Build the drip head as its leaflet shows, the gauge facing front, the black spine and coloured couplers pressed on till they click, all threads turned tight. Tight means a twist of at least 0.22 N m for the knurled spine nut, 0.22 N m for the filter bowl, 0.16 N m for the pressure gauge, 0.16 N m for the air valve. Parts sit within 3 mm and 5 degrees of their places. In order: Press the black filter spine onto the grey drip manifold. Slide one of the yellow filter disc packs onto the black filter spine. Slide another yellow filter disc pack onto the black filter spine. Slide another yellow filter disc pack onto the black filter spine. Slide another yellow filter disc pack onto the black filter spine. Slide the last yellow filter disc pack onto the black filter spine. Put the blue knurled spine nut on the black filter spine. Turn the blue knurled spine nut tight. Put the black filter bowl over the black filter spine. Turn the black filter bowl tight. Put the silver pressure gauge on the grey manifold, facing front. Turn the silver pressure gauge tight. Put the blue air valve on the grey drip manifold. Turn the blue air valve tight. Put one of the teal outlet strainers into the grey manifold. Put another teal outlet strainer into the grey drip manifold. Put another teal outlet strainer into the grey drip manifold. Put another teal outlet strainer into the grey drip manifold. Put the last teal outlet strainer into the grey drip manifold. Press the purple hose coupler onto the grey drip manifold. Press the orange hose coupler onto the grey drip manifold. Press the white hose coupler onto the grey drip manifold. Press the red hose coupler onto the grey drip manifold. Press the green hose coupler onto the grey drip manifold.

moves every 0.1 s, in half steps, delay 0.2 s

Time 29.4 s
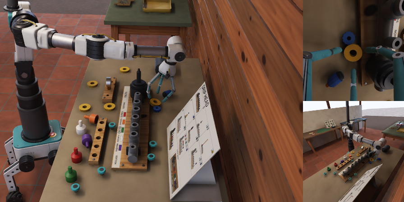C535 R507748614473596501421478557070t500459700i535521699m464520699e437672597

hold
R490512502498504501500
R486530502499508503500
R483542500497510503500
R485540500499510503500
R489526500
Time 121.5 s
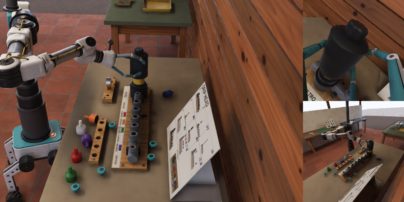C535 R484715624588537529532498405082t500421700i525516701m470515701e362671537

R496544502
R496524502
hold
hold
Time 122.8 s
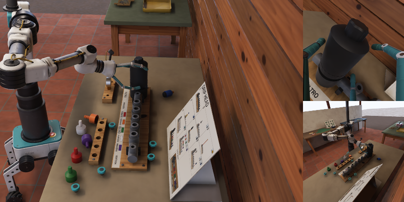C535 R484723624588537529532498405120t500408700i546528701m453525701e364672537

Rm502501499
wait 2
R486474497t500505499i496497499m504498499
R474448493t500510499i491494499m509495499e457496494
R458420487t500512500i490494500m510494500e432488491
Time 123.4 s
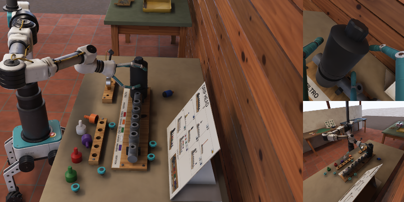C535 R484722624588537529532498405115t500409700i544525700m456525700e363672537

R452406487497500499500t500513500i496498500m504497500e425482491
R464416491492498501500t500513500i496498500m504497500e446480496
R480436499485494506500t500512500
R500454506465484514500t500513500
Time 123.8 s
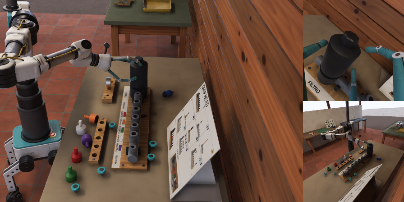C535 R477708621588538528532496405091t500427699i535520699m465520699e352669536

R510464515444474521500t500513500
R515468522430462529500t500513500
R517470526423452533500t500513500
R517470526423444538500t500512500
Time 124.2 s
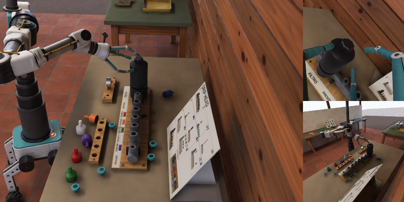C535 R478702622579556525546474415076t500443699i533519699m467519699e362666537

R518472527425436539500t500512500
R518472527430432541500t500501500i498499500m502499500e668522574
R519474527436428543500t500506499i490494498m510495498e662510592
R521472526443424545500t500502500i499500500m500501500e650494603
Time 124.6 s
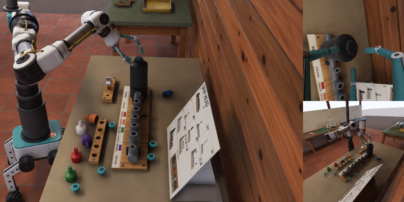C535 R479699626557580520576458450067t500457699i533519699m467519699e391671547

R521476526450422548500t500505500i502501500e632482608
R521484524459422547500t500503501m494503501e606460602
R518488523467428546500e580442591
R513498516478444535500e546446561
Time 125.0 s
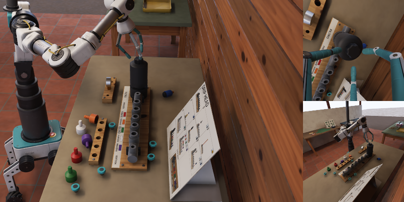C535 R482697630519598508597480511063t500461699i531518699m468519699e416668565

R508508510486462523500e523462536
hold
R498506501
R496500502
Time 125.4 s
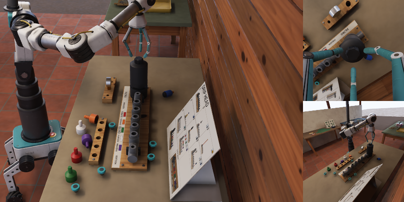C535 R483698631500600500592500539062t500462700i532518699m467519699e423660574

hold
R498498501500500500500
hold
hold
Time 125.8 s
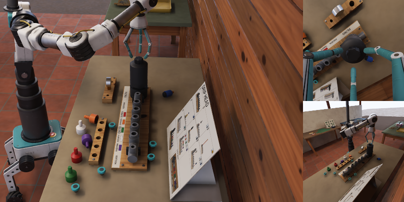C535 R483698631500600500592500539062t500462700i532518699m467519699e423660574

R496510502t500503499i498499500m502499500e496496495
R496524502t500505499i496498500m504498500e491500489
R496532502t500505500e490504487
R496530502t500500501i499500500m501500500e494510490
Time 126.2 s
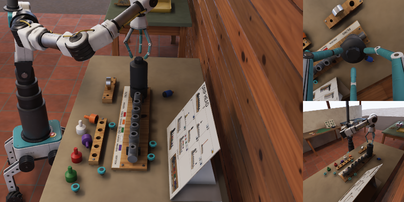C535 R483700631500600500592500539058t500465699i530517699m469518699e423659574

R499518503t500506499i492495498m509495498
Rt500501500i499499500m502499500
Rt500507499i493496499m507496499
R496498502t500498501i503502501m497502501
